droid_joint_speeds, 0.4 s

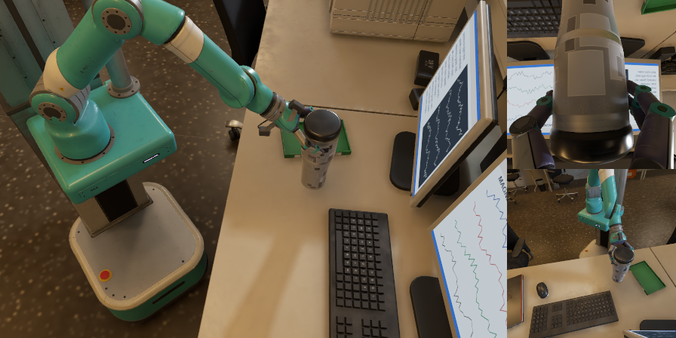R joints -49 35 103 7 -13 -90, 441 436 239, 53 60 -60, -75 66 -1, 75, tips 0 -47 123, 10 43 123, -10 42 124. Torso joints 535. Camera 837 -51 948, -47 35 -81, 60 80 0

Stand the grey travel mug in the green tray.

[-0.40, 0.12, -0.24, -0.02, 0.15, -0.06, 0.44, 0.000, 0.000, 0.000, 0.000, 0.000, 0.000, 0.000, 0.000, 0.000, 0.000]
